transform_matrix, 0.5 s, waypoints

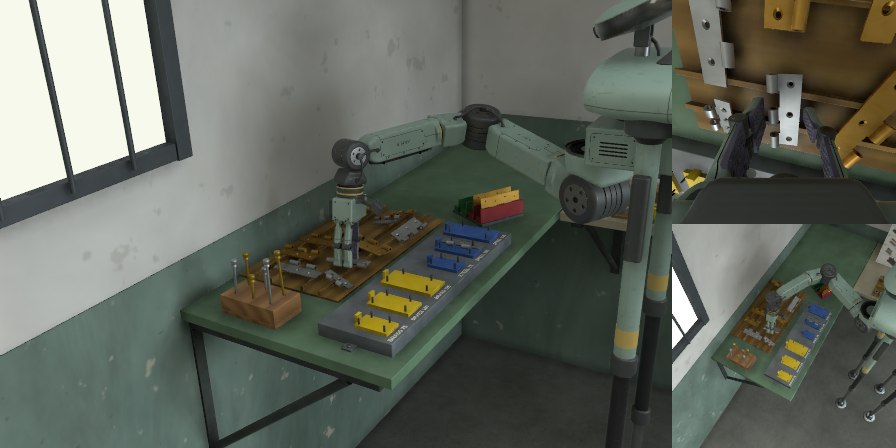R 729 218 35, -2 16 -99, 13 -98 -17, 50. Base. Camera -169 1510 768, 54 -75 -38, -83 -56 -6
matrix: 0.991 0.130 -0.021 0.729 0.132 -0.977 0.165 0.218 0.001 -0.166 -0.986 0.035; gripper: 0.050
base: 0.000 0.000 0.000

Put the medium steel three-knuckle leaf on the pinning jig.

gripper: 0.032
